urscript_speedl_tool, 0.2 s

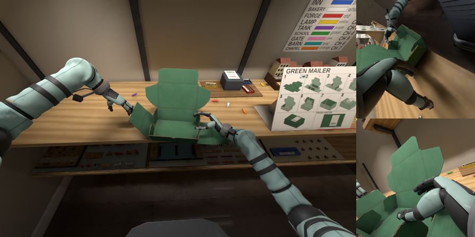R 88 435 390, -98 21 1, -3 -19 98, 59, tips 20 7 105, 18 77 106, 4 79 105. L -258 398 419, -16 98 15, -98 -17 8, 70, tips 12 2 105, 18 -80 105, 3 -80 105. Base. Head -3 39. Camera 1362, 1 73 69, 100 -1 0

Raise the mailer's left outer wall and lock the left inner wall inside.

speedl(in_tool([-0.010, -0.002, 0.002, -0.01, 0.00, -0.13]), a=5) # right
rq_move(201) # right
set_thumb([0.014, 0.126, -0.027]) # right
set_index([-0.004, -0.090, -0.007]) # right
set_middle([0.004, -0.060, -0.005]) # right
speedl(in_tool([0.000, 0.000, 0.000, 0.00, 0.00, 0.00]), a=5) # left
rq_move(34) # left
set_thumb([0.000, 0.000, 0.000]) # left
set_index([0.000, 0.000, 0.000]) # left
set_middle([0.000, 0.000, 0.000]) # left
set_base([0.000, 0.000, 0.00])
set_head([0.00, 0.00])
